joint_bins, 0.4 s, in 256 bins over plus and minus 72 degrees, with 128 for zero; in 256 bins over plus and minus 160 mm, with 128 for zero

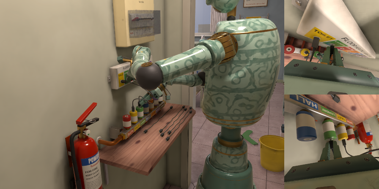R joints 35 12 -60 100 34 -63 38, 469 93 164, 55 59 -58, -73 68 0, 12. L joints 71 57 -70 123 74 -62 -81, 496 150 319, 59 -47 -66, 0 -82 58, 12. Torso joints 428. Base. Camera -126 1197 615, 45 -84 -31, -89 -46 -4

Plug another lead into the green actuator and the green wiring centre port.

129 127 127 122 130 129 127 0 127 124 128 122 125 131 126 1 128 128 128 128
